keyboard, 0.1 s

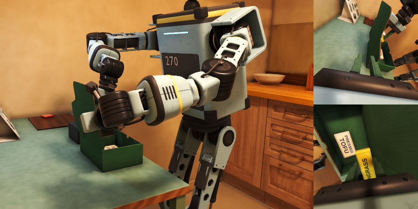R -221 275 1079, -25 96 -15, -81 -29 -51, 38. L -180 228 813, -43 43 79, 85 -10 52, 22. Base. Camera 1205, 0 19 98, 100 -2 0

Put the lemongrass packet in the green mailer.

R> d11 f1 s21 x6
